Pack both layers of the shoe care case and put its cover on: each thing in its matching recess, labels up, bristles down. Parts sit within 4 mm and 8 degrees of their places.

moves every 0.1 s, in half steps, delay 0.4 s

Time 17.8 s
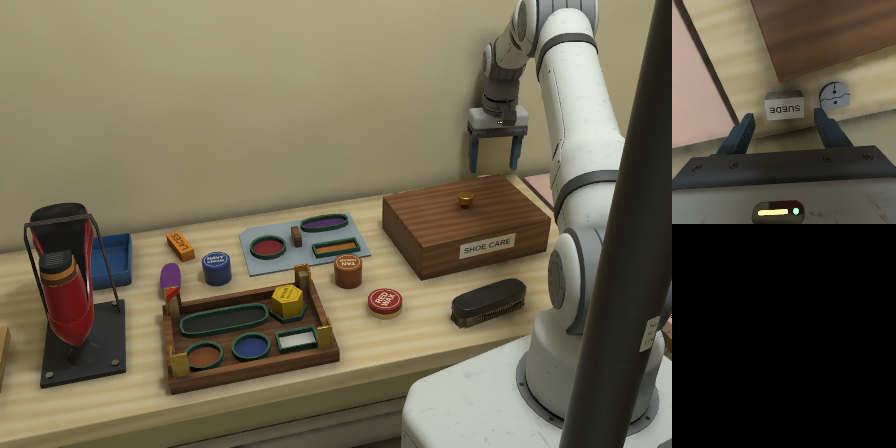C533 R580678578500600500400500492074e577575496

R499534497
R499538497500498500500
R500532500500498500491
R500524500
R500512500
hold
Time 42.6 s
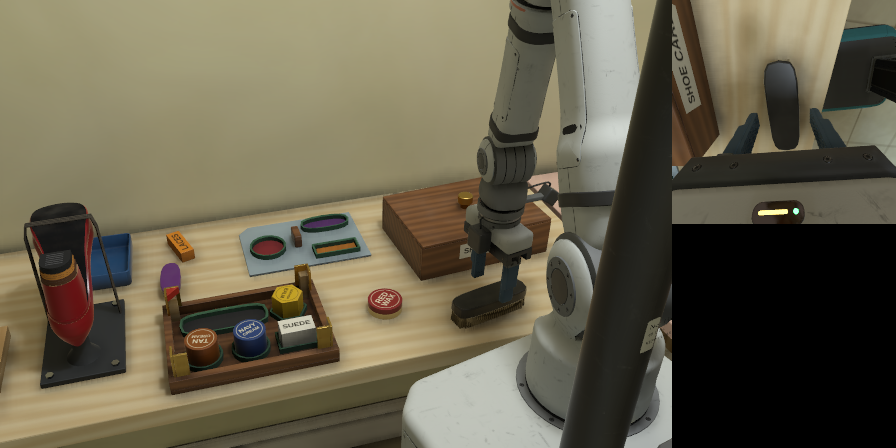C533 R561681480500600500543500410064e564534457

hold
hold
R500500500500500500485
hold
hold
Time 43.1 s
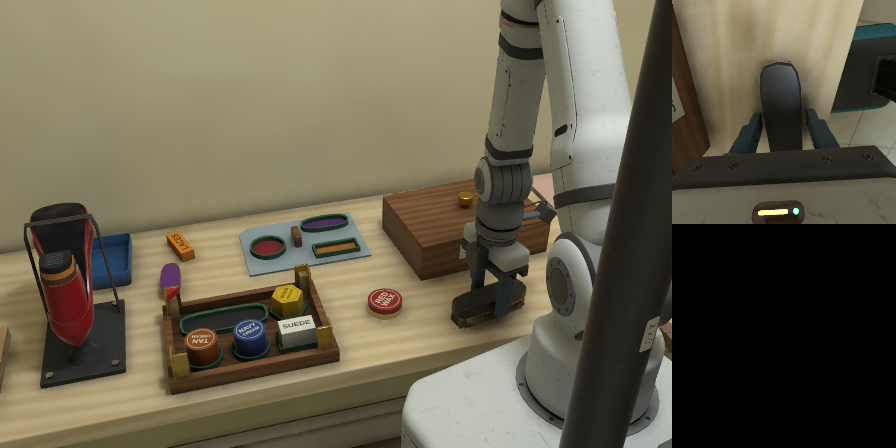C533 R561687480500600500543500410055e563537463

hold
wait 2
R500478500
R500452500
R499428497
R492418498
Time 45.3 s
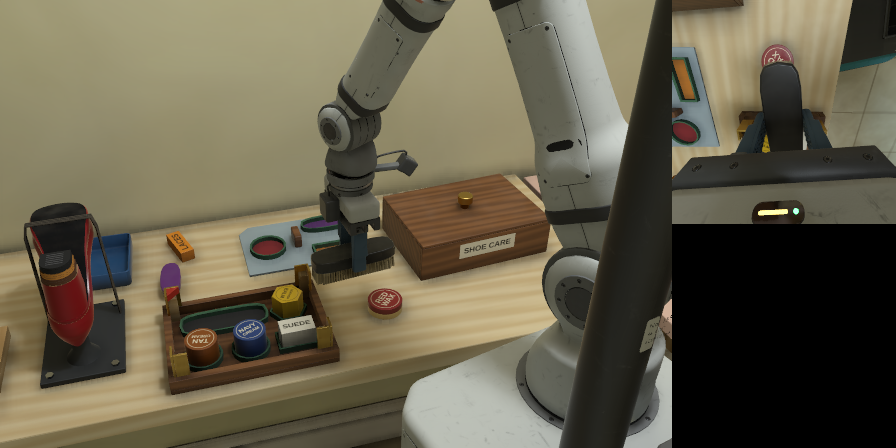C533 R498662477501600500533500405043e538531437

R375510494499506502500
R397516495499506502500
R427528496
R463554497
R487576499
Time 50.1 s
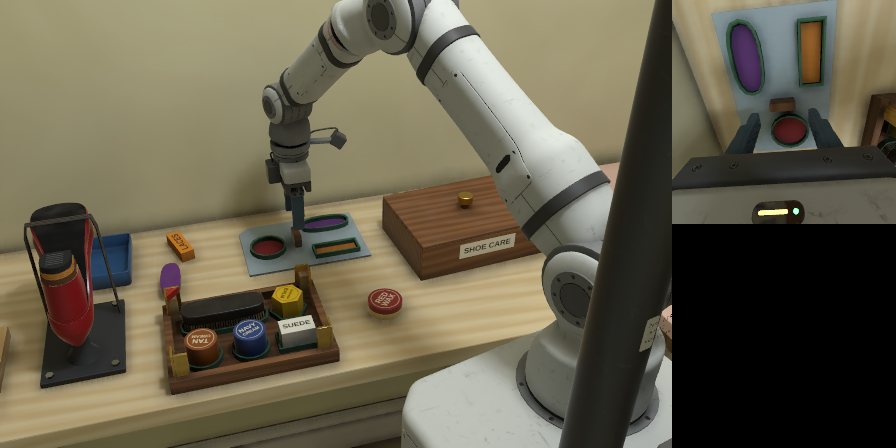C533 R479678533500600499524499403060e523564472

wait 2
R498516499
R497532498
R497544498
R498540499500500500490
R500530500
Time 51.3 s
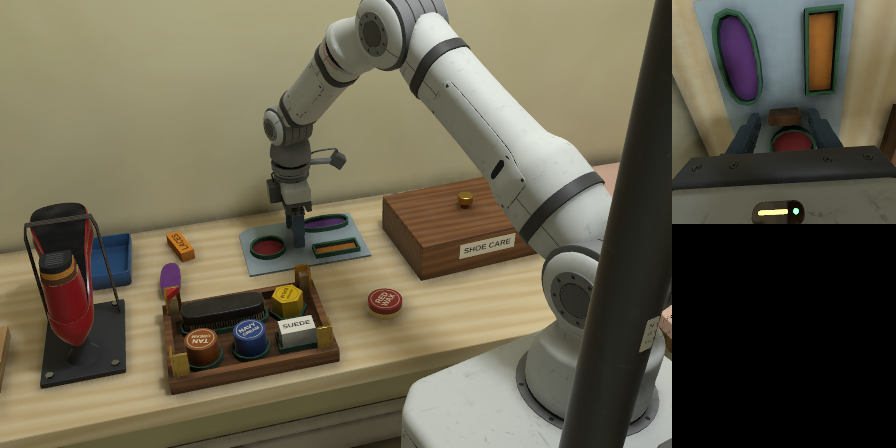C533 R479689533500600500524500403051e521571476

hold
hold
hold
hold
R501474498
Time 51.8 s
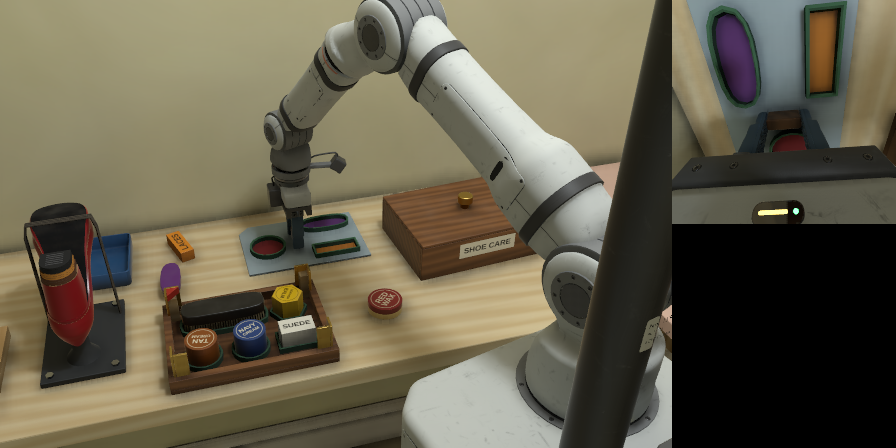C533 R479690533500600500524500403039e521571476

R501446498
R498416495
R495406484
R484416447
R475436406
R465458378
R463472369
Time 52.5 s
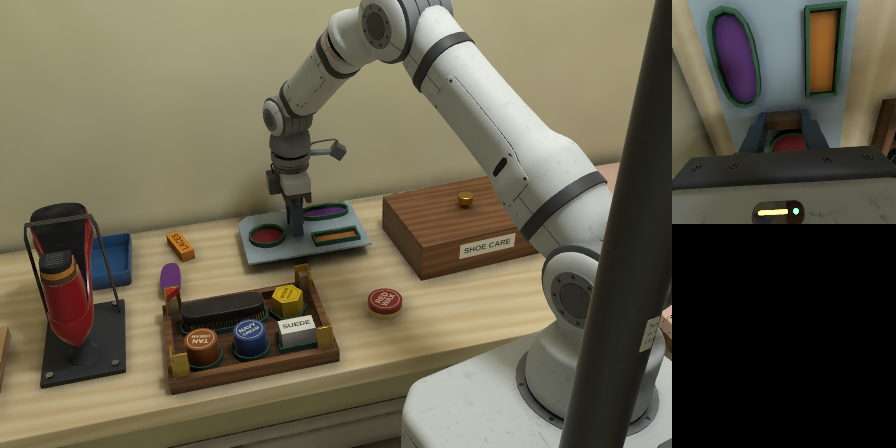C533 R479678533500600500524500403039e523562471

R462486367
R462492364
R462496364
R461498366
R465506375
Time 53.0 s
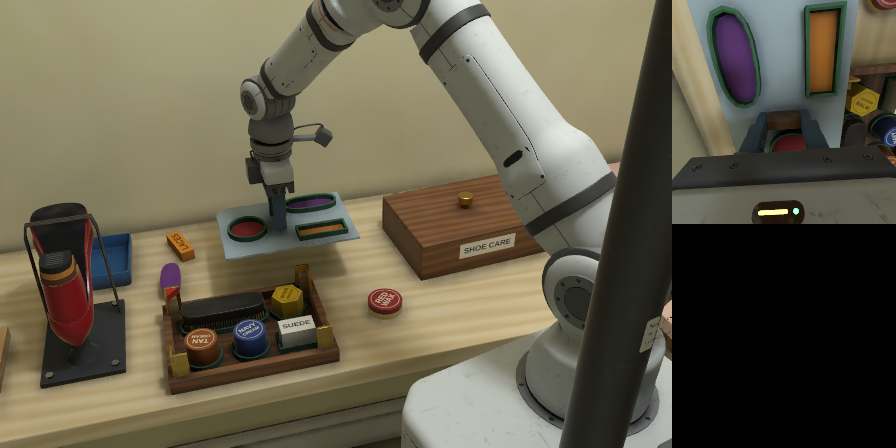C533 R471666507500600500524500403039e522548454

R468512388
R480522425
R489524462
R497518489
hold
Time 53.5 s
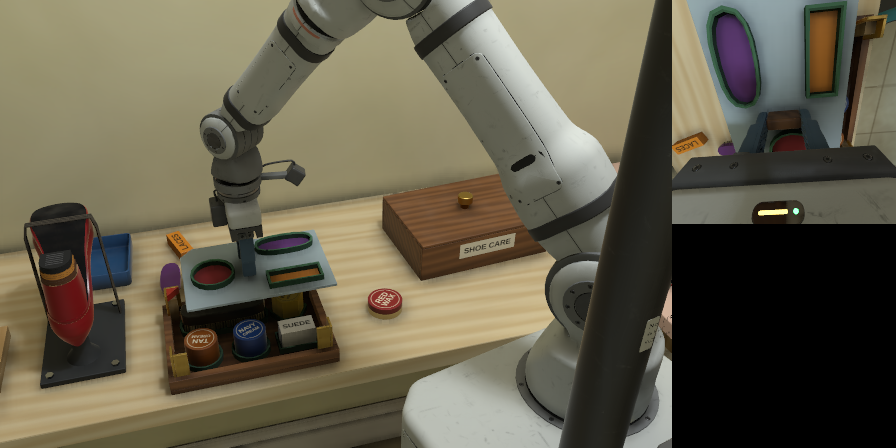C533 R461666474500600500524500403039e518542437

hold
hold
R499502502
R500508500500498500500
R500510500
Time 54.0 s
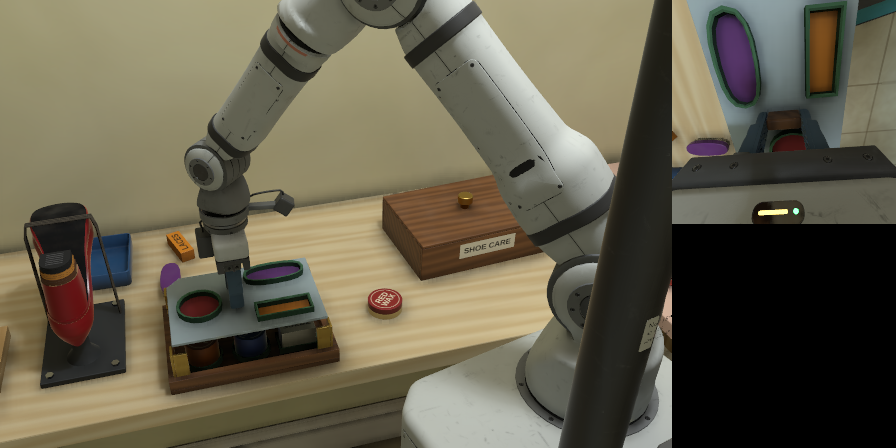C533 R459670466500600500524500403039e515543436

R500510500
R500510500
R500512500
R502516501
R502520501
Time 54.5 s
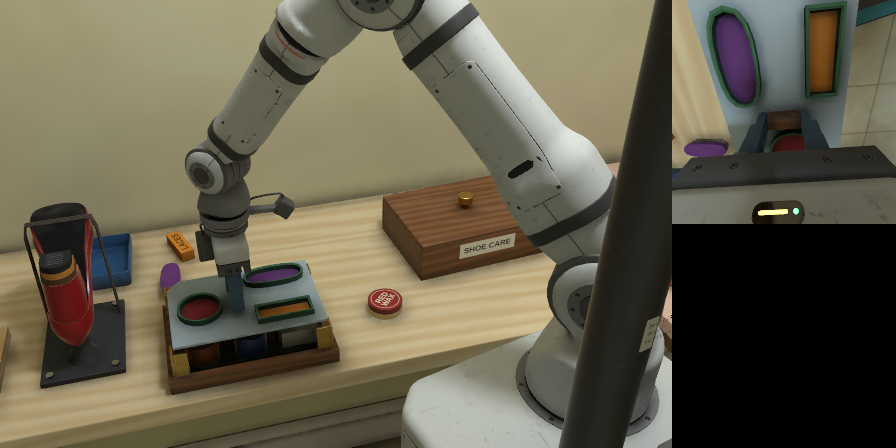C533 R459672466500600500525500403039e514544436

R500514500
hold
hold
hold
R500500500500500500515
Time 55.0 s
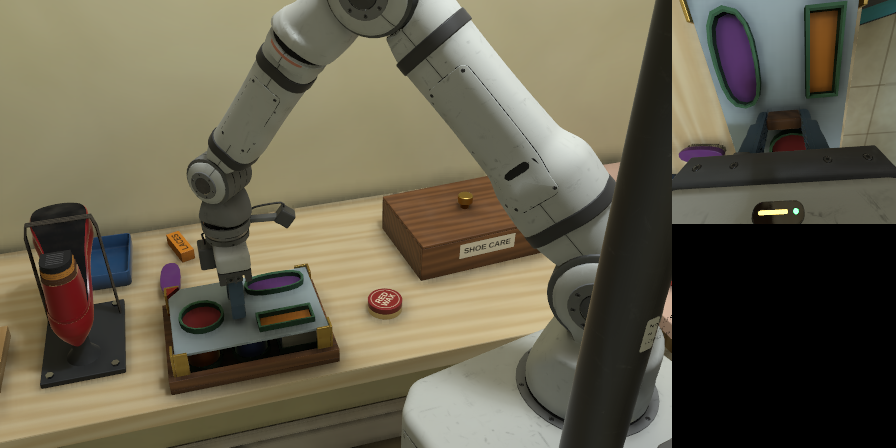C533 R459676466500600500525500403039e512546438

hold
hold
hold
hold
hold
hold
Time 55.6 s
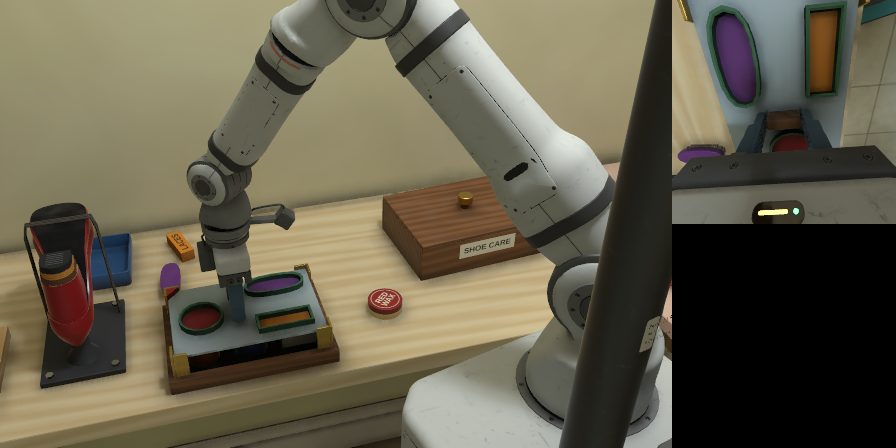C533 R459676466500600500525500403052e512546438

hold
R500478500
R500456500
R498440503502504501500
R492444514502510501492
R474458547503526504500
R455476580504544505500
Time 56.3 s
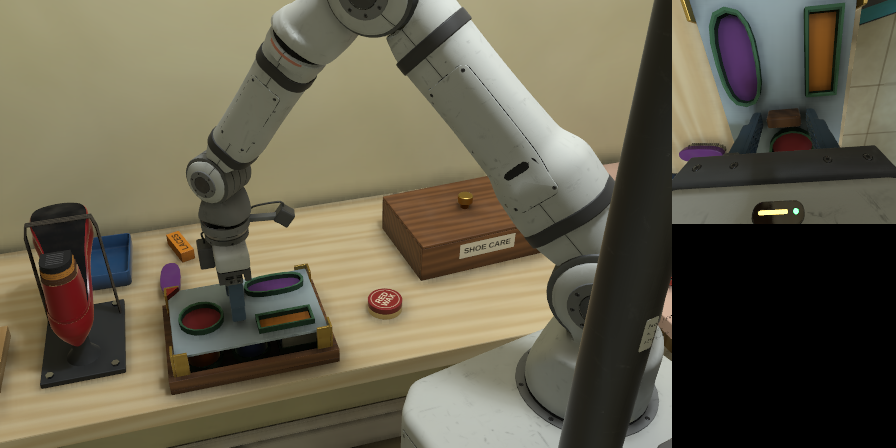C533 R459674466500600500525500403054e513546437

R441490605505558507500
R436498611505562507500
R436502615504564509500
R436506615504566509500
R436510615504566509500
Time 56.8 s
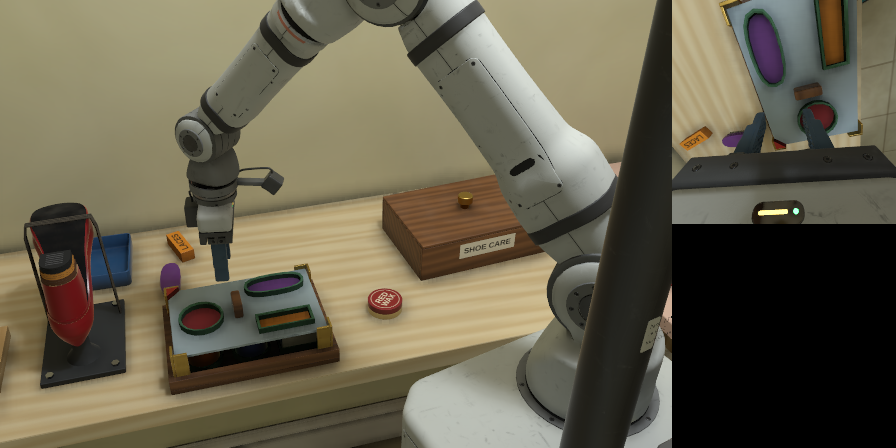C533 R451663481497600503497503400046e515546441

R435514612504564509500
R436524611502564508500
R440538606501562507500
R449558591501552507500
R460572572502540505500
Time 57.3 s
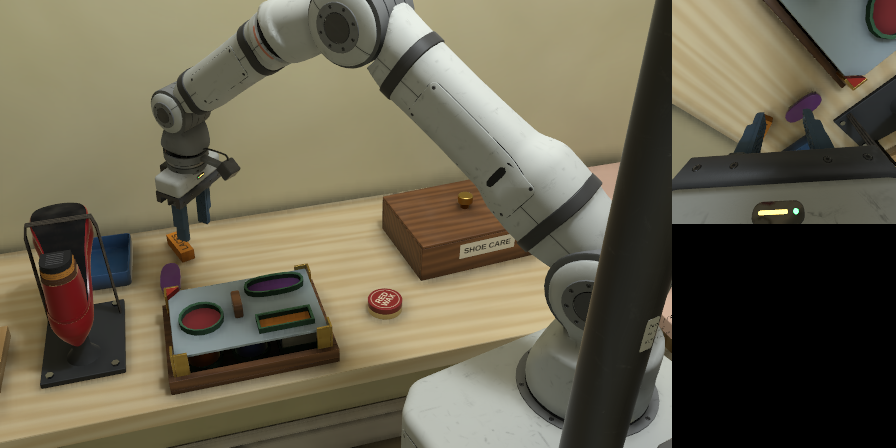C533 R435664510493599509443503418046e506564455

R476568539501522503500
R489552515502510501500
R498524503
R500506500
hold
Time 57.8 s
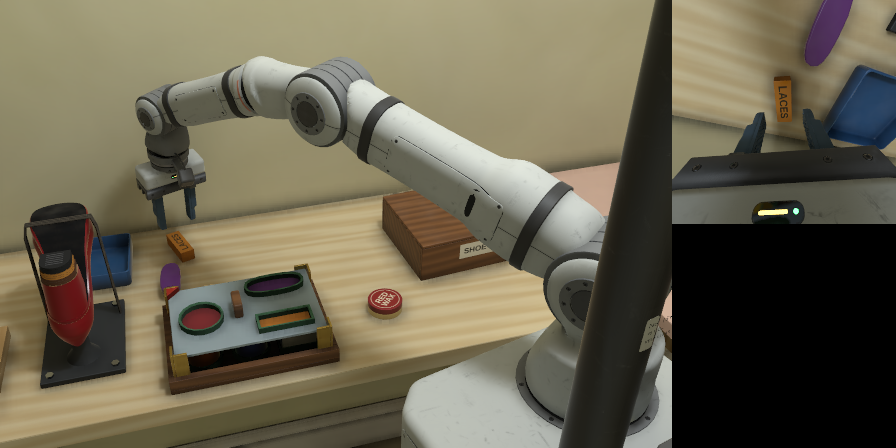C533 R424678530493599511415500447046e497596466

hold
R501512498500498500500
R503524499
R503532499
R500530500499500502491
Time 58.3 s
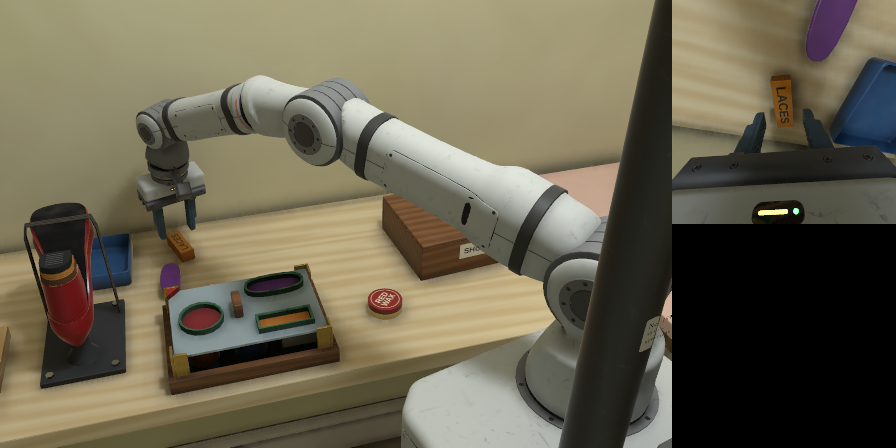C533 R423682531493599512415500448046e497598467

R500522500
R500514500
R501506498
hold
hold
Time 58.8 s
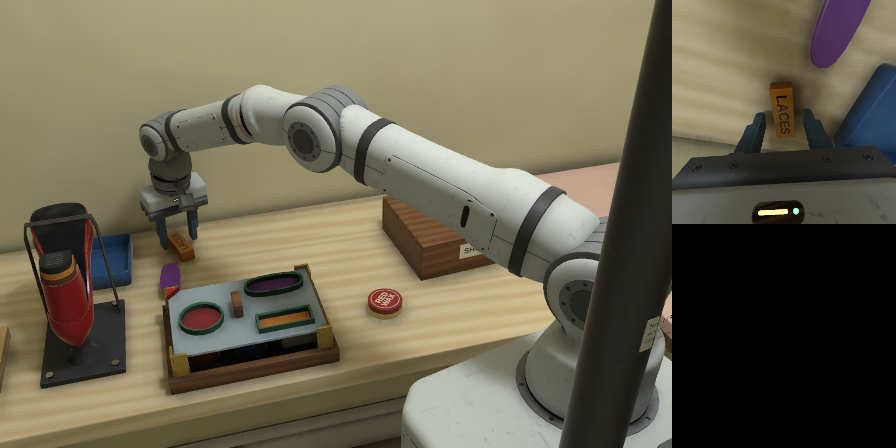C533 R424688530492599511415500447042e496602467

R500500500500500500486
hold
hold
hold
hold
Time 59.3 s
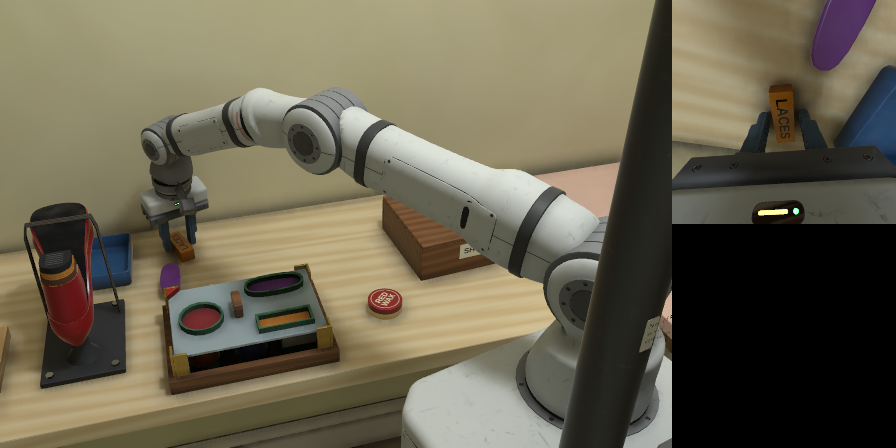C533 R424689530492599511415500447028e496602467

hold
R500478500
R502452501
R505418496500498500500
R510402487500492500500
R528406463500480500500
R551424434501466498500
R568446412500456500500
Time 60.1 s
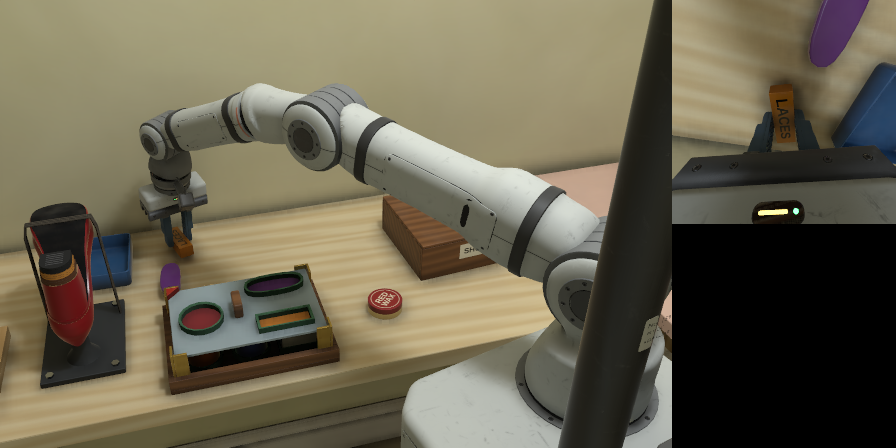C533 R424683530492599511415500447025e497596467

R574464401500450500500
R578482397498448499500
R581488396499446497500
R582494395498446499500
R581498396498448499500
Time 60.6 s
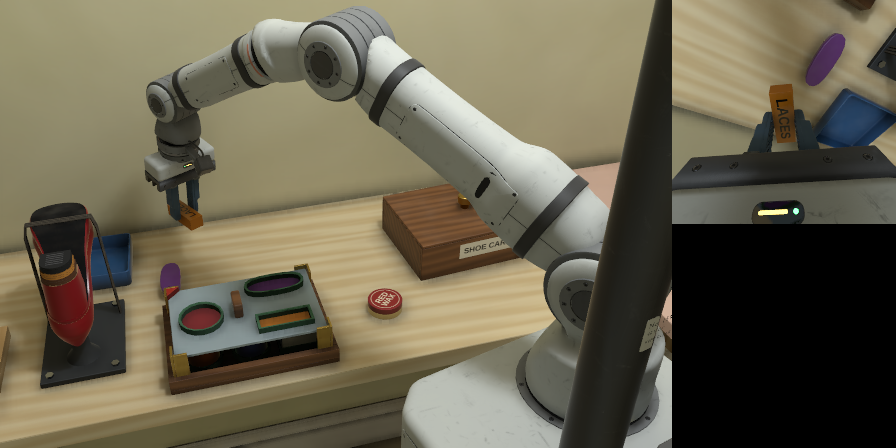C533 R434664516489599510431500427025e508563456

R579502395498448499500
R579504395498446499500
R582506395498446499500
R580510398498448499500
R573516406499452497500
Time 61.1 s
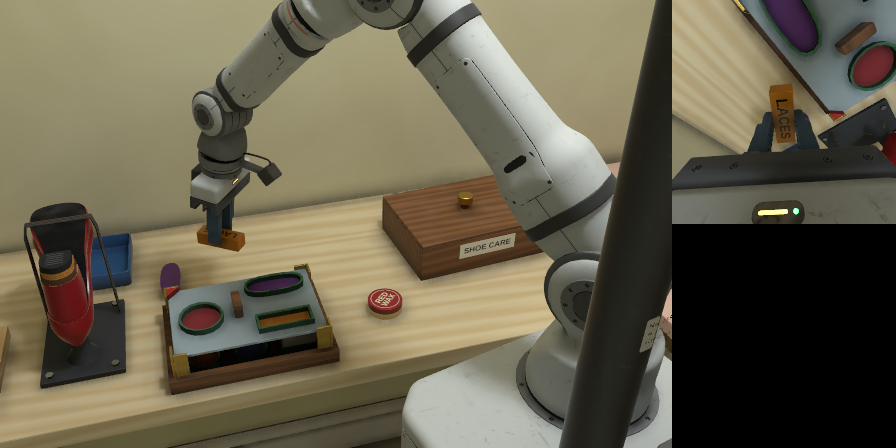C533 R453662493486599505467500406025e519546446

R564520419501458498500
R541524447500472500500
R519526474498486499500
R504520493
R501508498
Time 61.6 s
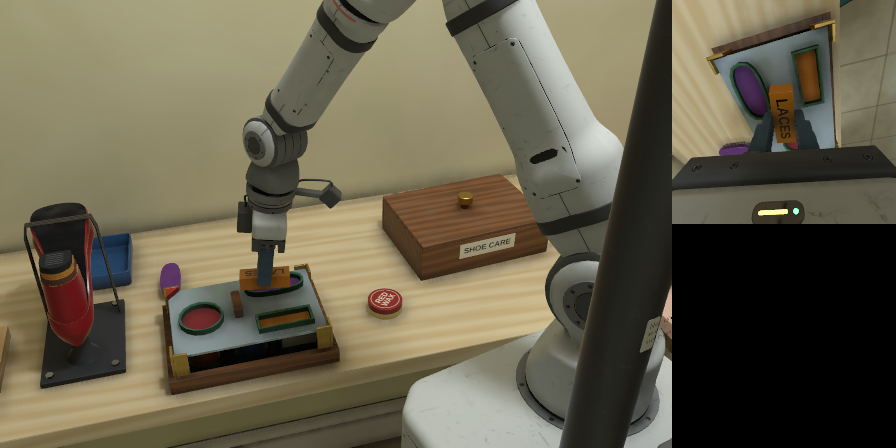C533 R474664465486599498516500401025e530533433

hold
hold
R499506502500502500500
R502512501
R503516499
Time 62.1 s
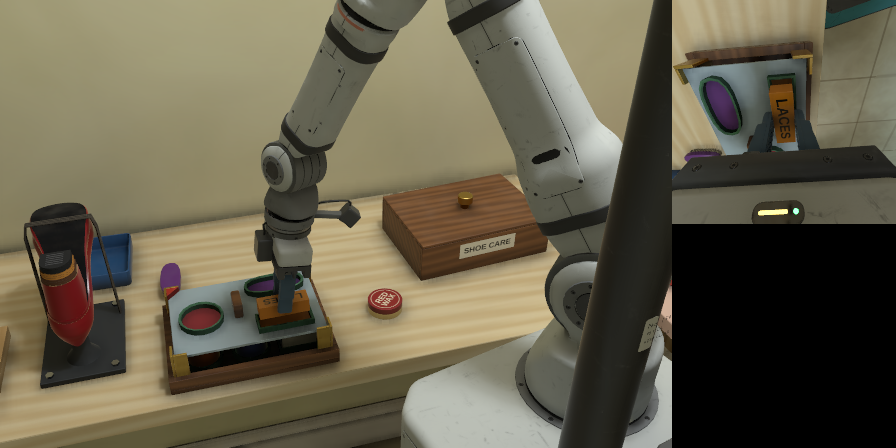C533 R478669459487599497525500403025e529533433

R501516498
R500516500
R500518500
hold
R500504500
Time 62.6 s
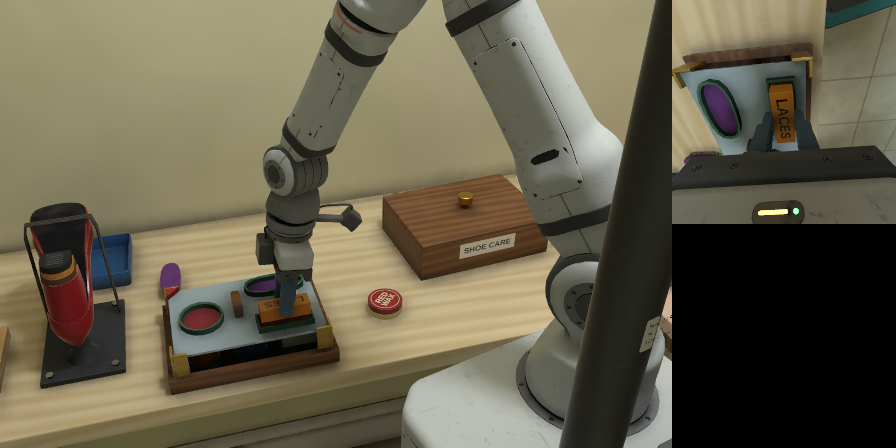C533 R478671459487599497524500403025e528535434

hold
hold
R500500500500500500515
hold
hold
hold
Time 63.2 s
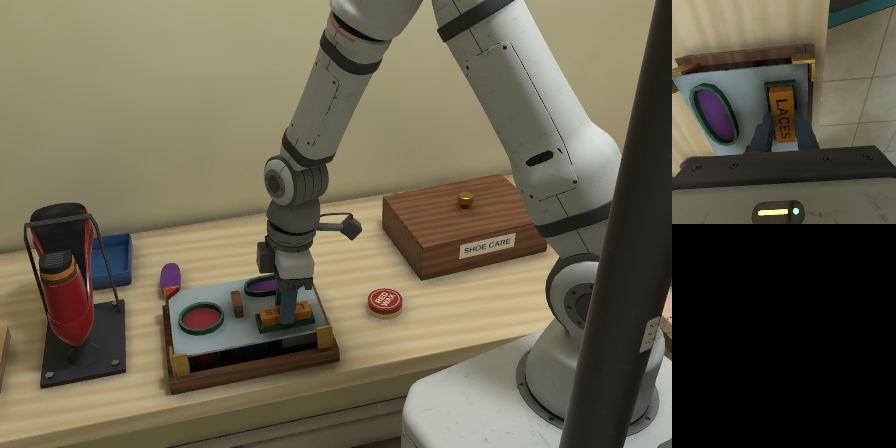C533 R478674459487599497524500403025e526536435

hold
hold
R500480500
R505460503500502500538
R527454517499512497500
R558464535498522495500
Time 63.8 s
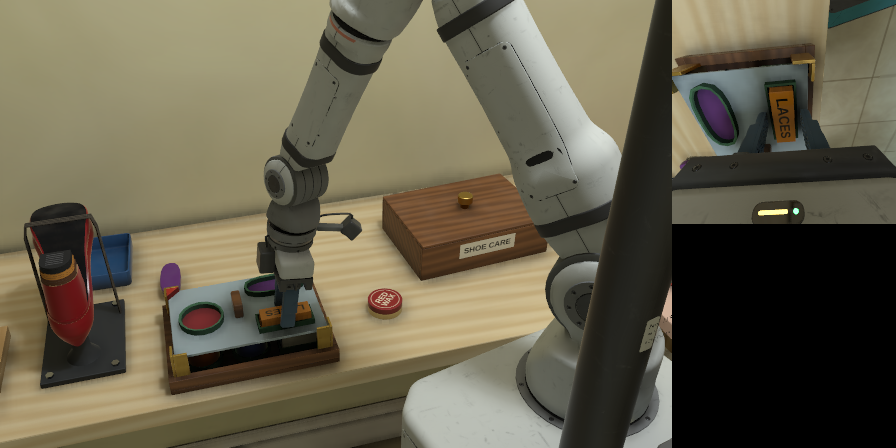C533 R478674459487599497524500403040e526536435

R591480555499532490500
R611494569500540488500
R621510575501546487500
R617524573501544487500
R603550562501538489500
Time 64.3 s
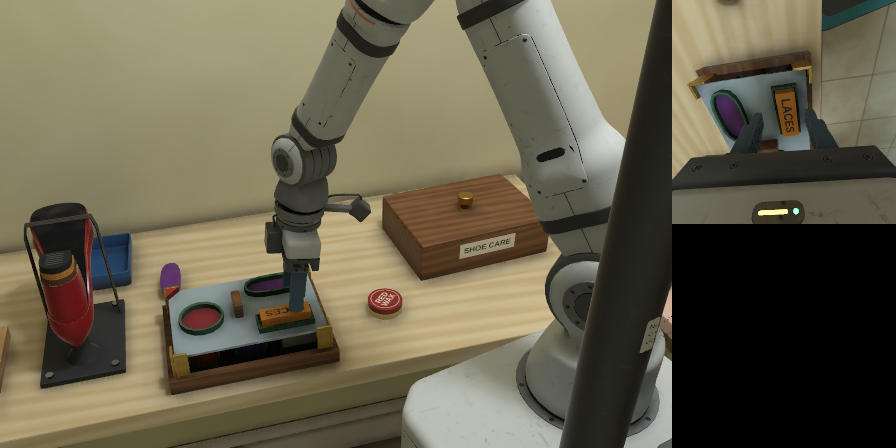C533 R486666464489599497514499401061e536530434

R580572549500530491500
R548574529501518494500
R520558513502508497500
R504530500
hold
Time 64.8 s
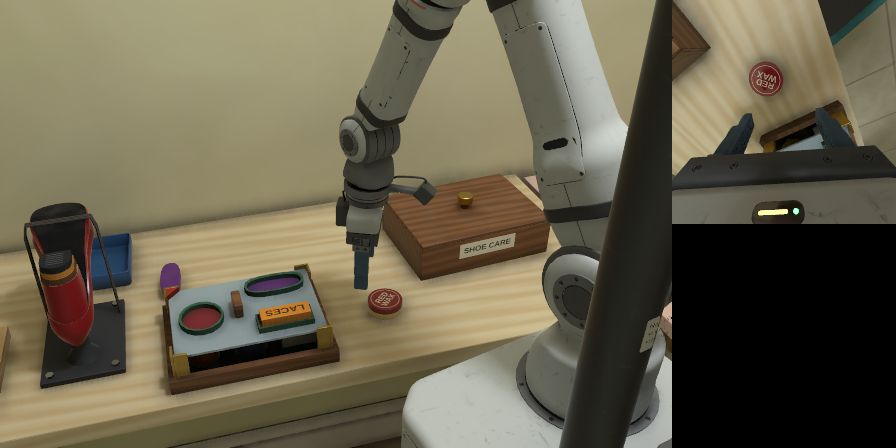C533 R512670480497600499481499402078e543531443

R500500500
hold
R500502500
R500512500
R499524502
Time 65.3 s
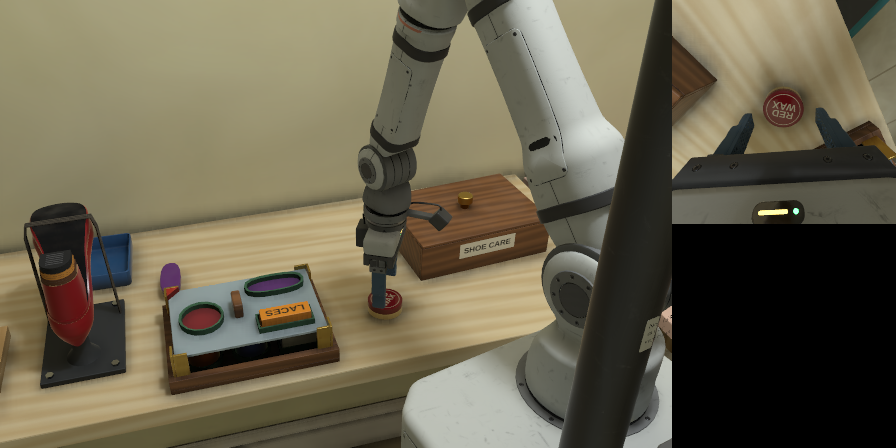C533 R518682483500600500473500404078e539538453

R499530502
R500530500500500500491
R500522500
R500514500
hold
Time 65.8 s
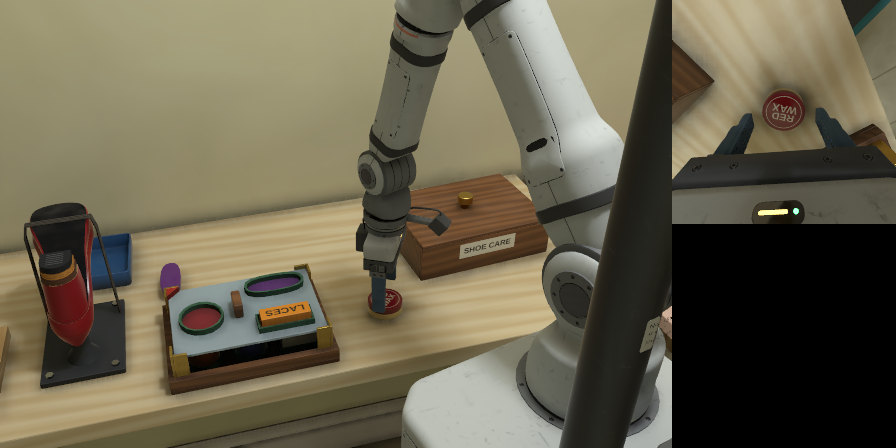C533 R518686484500600500473500404078e537540456

hold
R500500500500500500485
hold
hold
hold
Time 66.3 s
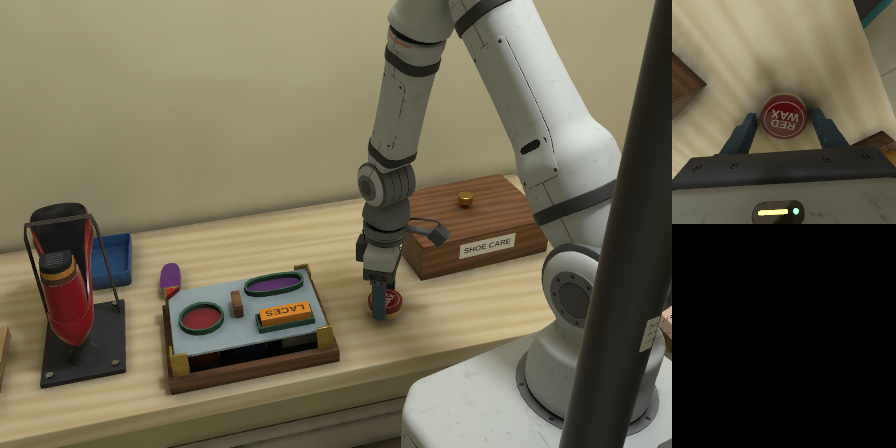C533 R518689484500600500473500404069e536543458

hold
R500500500500500500497
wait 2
R500476500
R500450500
R497416498
R487398495500502500500
R455400486500510500500
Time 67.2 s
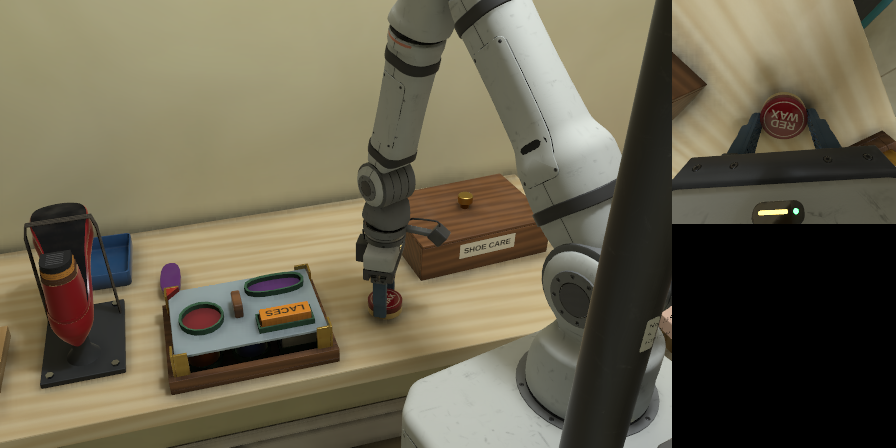C533 R518688484500600500473500404057e536542457

R421420474500518500500
R393448465498522499500
R380468460498524499500
R376484460500526500500
R372494458500528500500
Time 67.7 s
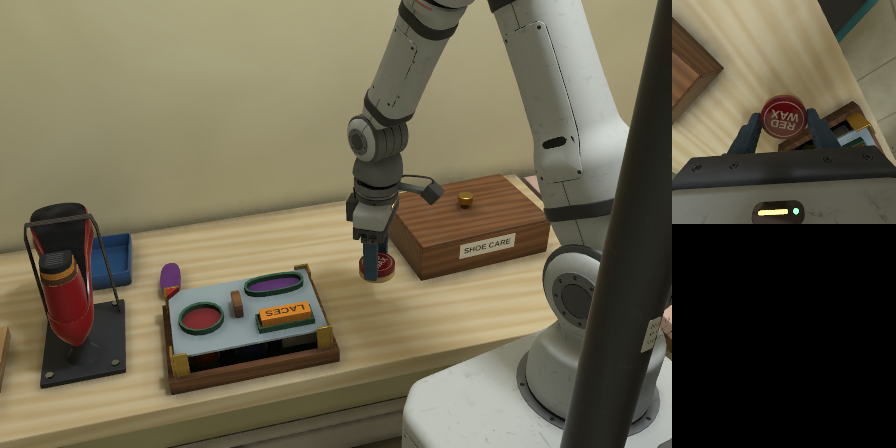C533 R509666481500600500467500406057e543530441

R372500458500528500500
R371502460499526502500
R371506460499526502500
R376510460499526502500
R389518465500524500500
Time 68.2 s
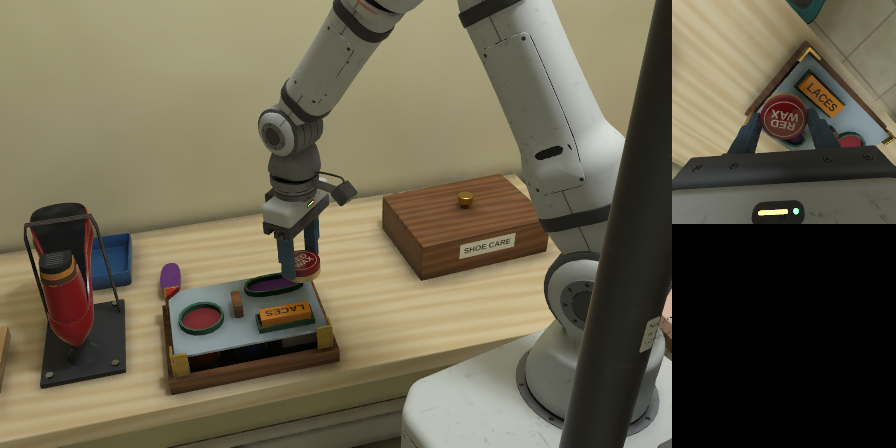C533 R478661471501600500446501416057e529534435

R408524472501520503500
R445530483
R476530494499504502500
R496520500
R500508500
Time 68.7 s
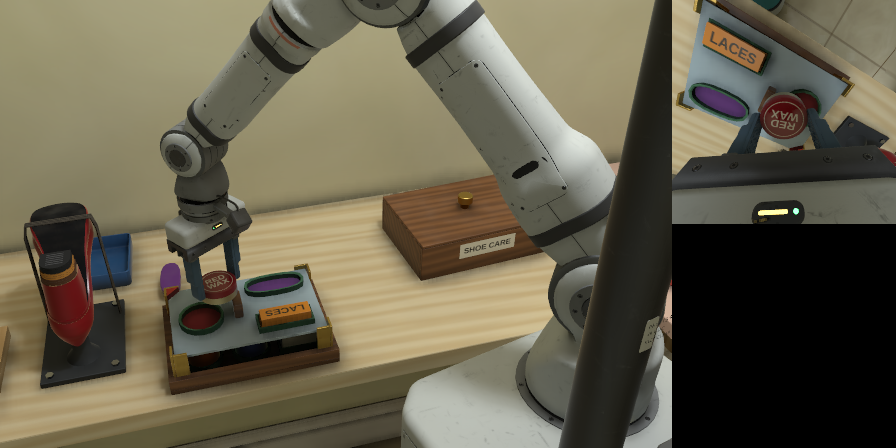C533 R449664462501600500430501429057e512544432

hold
hold
R502508501
R502516501
R502520501
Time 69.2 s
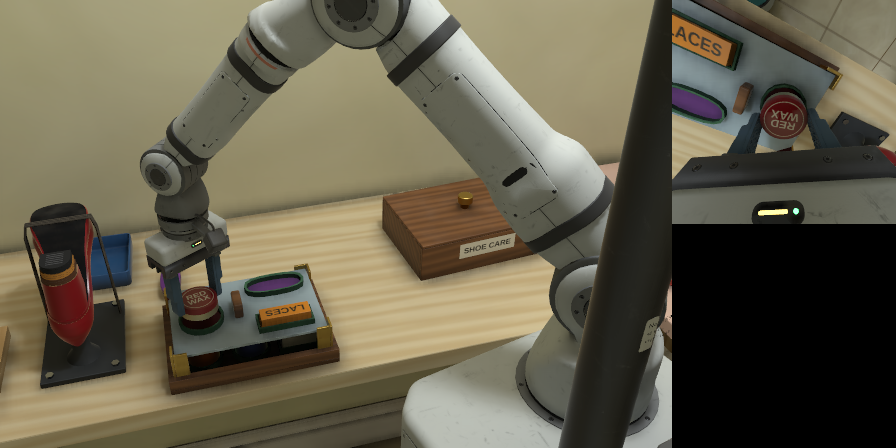C533 R446668461500600500428500430057e509547433

R500518500
R501518498
R501518498
R500512500
hold
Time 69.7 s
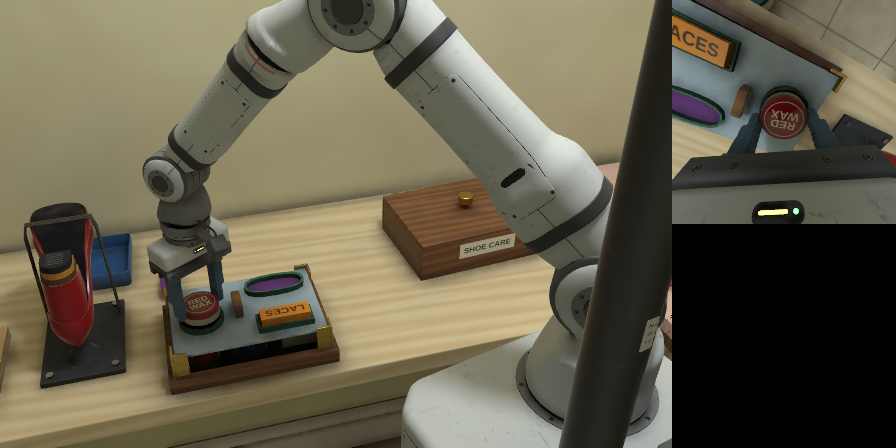C533 R446671461500600500428500430057e508548434

hold
hold
R500500500500500500515
hold
hold
hold
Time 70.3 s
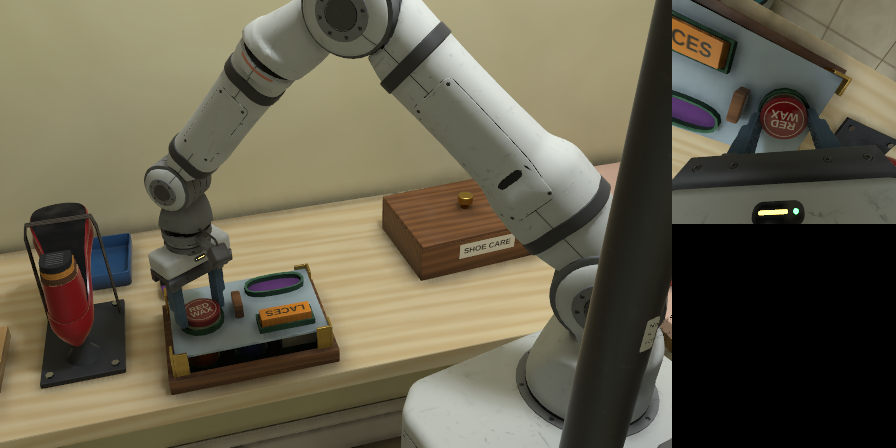C533 R446674461500600500428500430057e506550434

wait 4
R502480501
R501460503500500500484
R495450509500504500500
R487456523500512500500
R468470558500524500500
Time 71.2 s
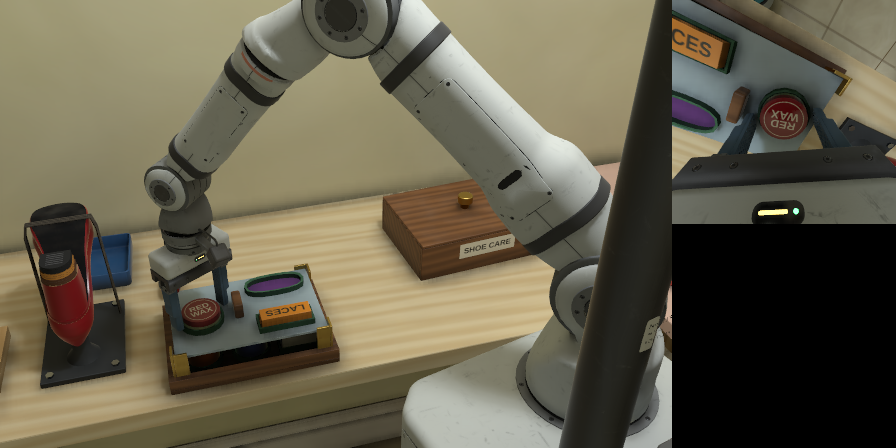C533 R446674461500600500428500430072e506550434

R453484588500538500500
R442498607500546500500
R440508611500546500500
R444520608502546501500
R447536603502544501500
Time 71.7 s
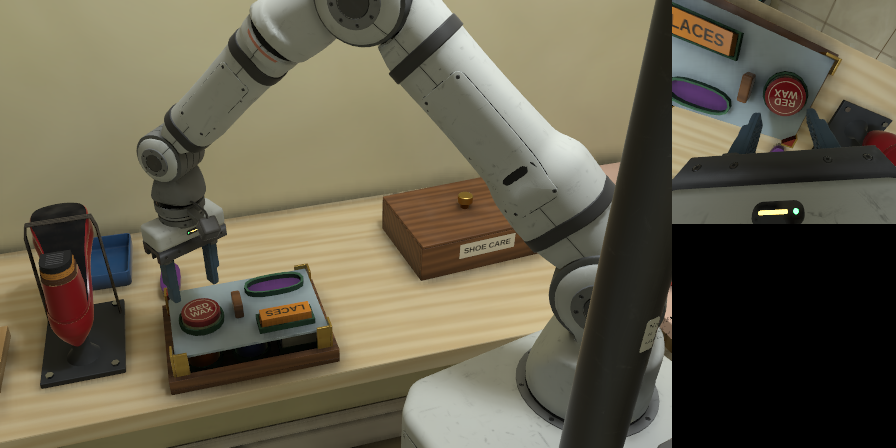C533 R442664469500600500421500439056e508551438

R455558585502536501500
R466574561500526500500
R482568531500514500500
R493550512
R500524500
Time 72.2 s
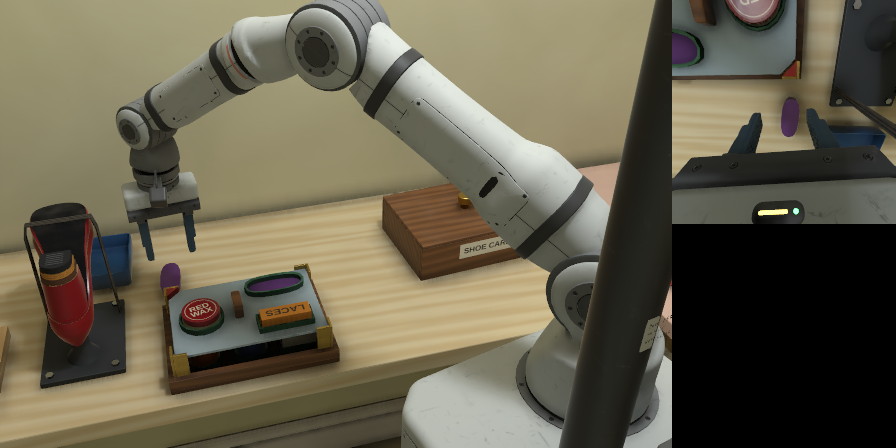C533 R428669496500600500403500475056e498573452

R500508500502500501500
hold
hold
hold
hold
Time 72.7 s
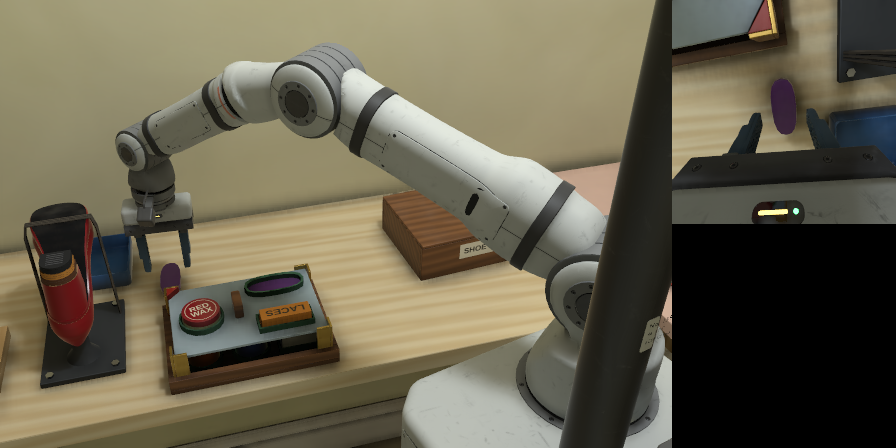C533 R425682502500600499401500483056e495583456

R501512498
R501524498
R501534498
R500532500500500500491
R500524500
R500514500
R500506500
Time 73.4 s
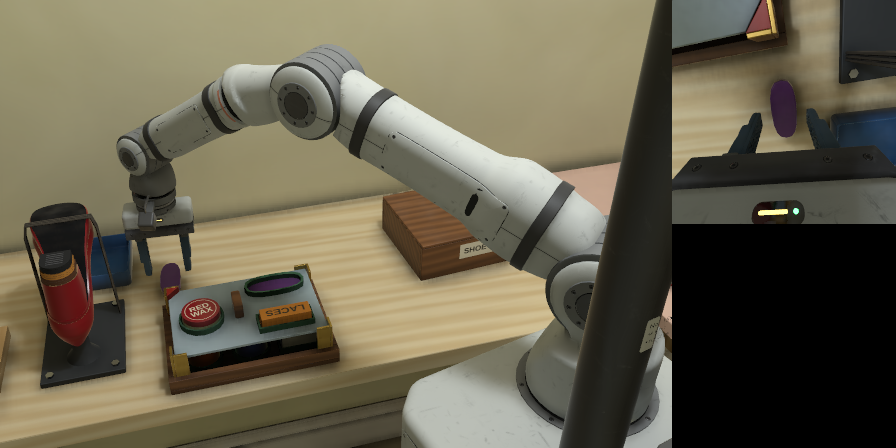C533 R425685502500600500401500484056e494585456

hold
R500500500500500500485
hold
hold
hold
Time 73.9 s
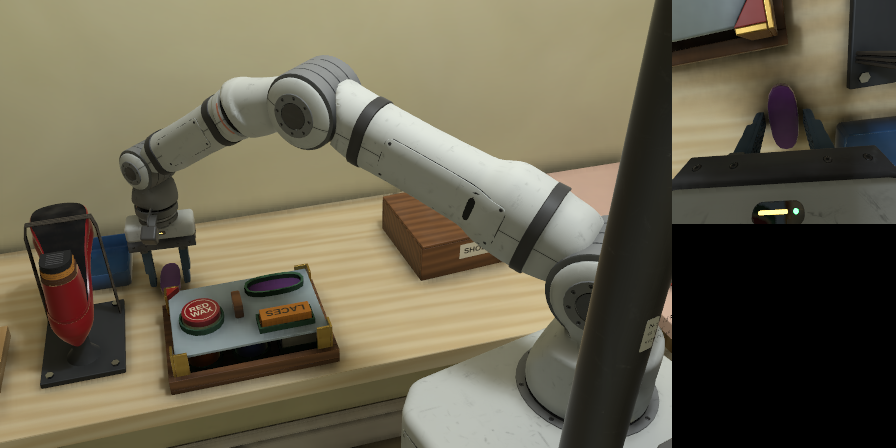C533 R425689502500600500401500484047e493587457

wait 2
R501474498
R501448498500498500500
R506414497500494500500
R516404493500484500500
R542410482500458500500
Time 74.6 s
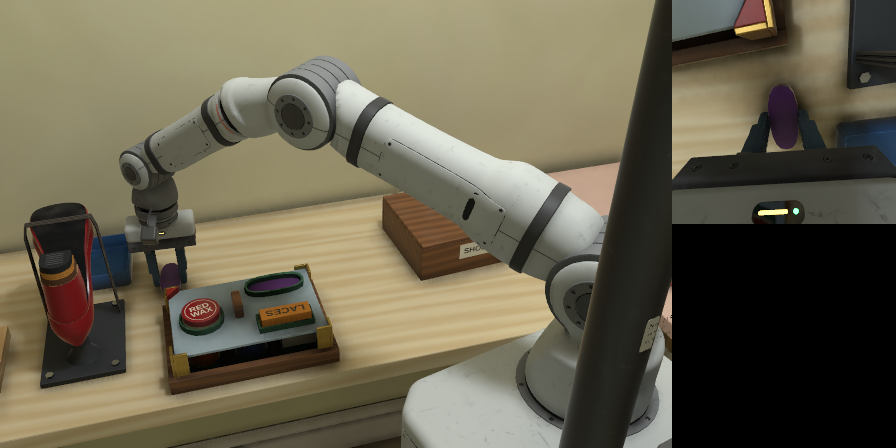C533 R425688502500600500401500484035e494586457

R571432471500432500500
R589456463500414500500
R593474460498408499500
R596488460499406497500
R595492461499406497500
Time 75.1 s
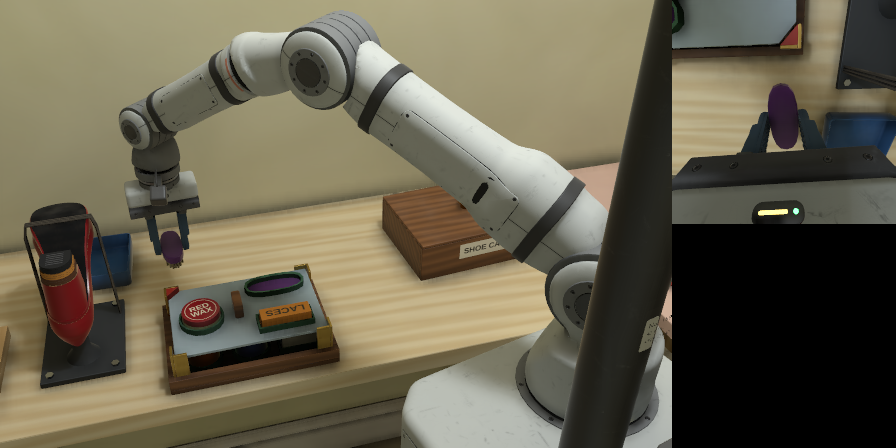C533 R433668498500600500410500457035e502567452

R596496460500406500500
R593500460500408500500
R588506462498414499500
R576512467499424497500
R551520478501448498500
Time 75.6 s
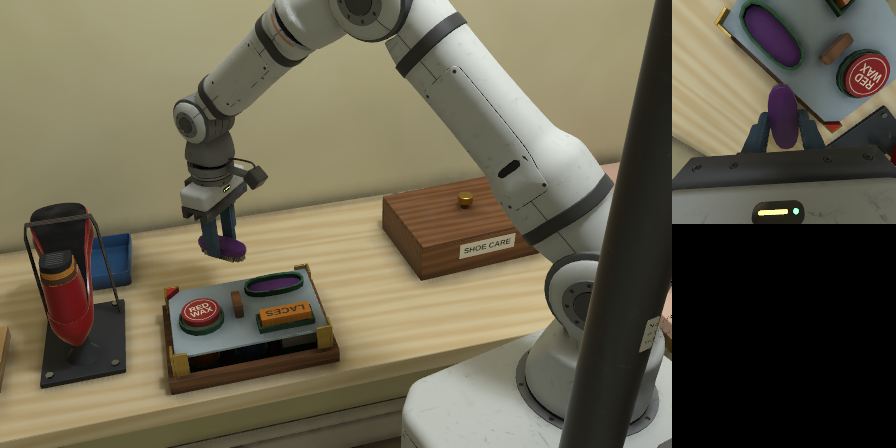C533 R456664488500600500470500405035e516547446

R525524489500472500500
R509518496
hold
R500500500500500500500
hold
